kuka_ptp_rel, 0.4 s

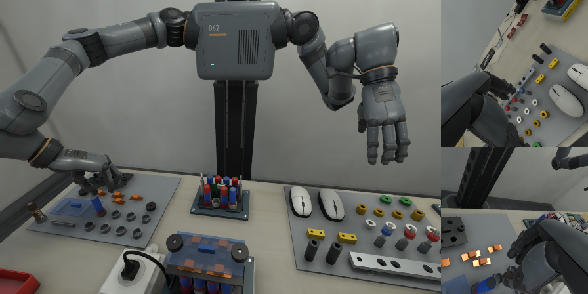R joints 58 62 -65 72 121 -89 -109, 544 -314 843, 0 0 -100, -57 82 0, 21, tips 17 28 124, 25 66 125, 6 66 125, -13 40 67. L joints -3 38 2 139 25 -103 10, 438 346 946, -13 26 -96, -98 11 16, 96, tips 17 13 122, 29 -106 123, 6 -107 125, -18 -107 121. Torso joints 639. Base. Camera 885 37 1190, -85 -10 -52, -11 99 -2

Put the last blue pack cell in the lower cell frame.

R: PTP_REL {A1 -0.97, A2 0.27, A3 1.07, A4 -4.50, A5 0.36, A6 -0.32, A7 -0.71}
R: GRIP(21.7)
L: PTP_REL {A1 -0.06, A2 -0.01, A3 0.04, A4 -0.02, A5 0.01, A6 0.07, A7 -0.04}
